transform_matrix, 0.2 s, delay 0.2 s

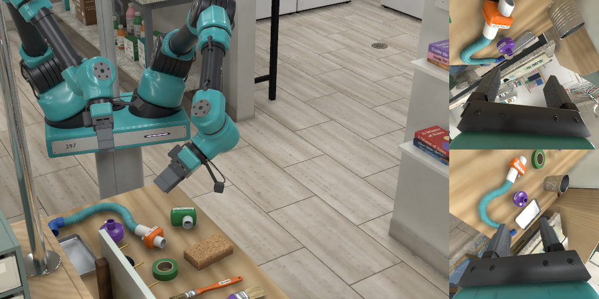R 610 -74 218, 61 0 -79, 79 -3 61, 54. L 746 47 168, 19 -81 -56, 79 -21 57, 80. Camera 2084 -153 1032, -84 22 -50, 26 97 0
right matrix: 0.024 0.789 0.614 0.610 0.999 -0.034 0.004 -0.074 0.024 0.613 -0.789 0.218; gripper: 0.054
left matrix: 0.579 0.793 0.192 0.746 0.554 -0.208 -0.806 0.047 -0.599 0.573 -0.559 0.168; gripper: 0.080

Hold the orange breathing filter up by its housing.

right matrix: 0.202 0.747 0.634 0.621 0.967 -0.256 -0.006 -0.064 0.158 0.614 -0.773 0.204
left matrix: 0.645 0.763 -0.030 0.759 0.529 -0.475 -0.703 0.030 -0.551 0.438 -0.711 0.141
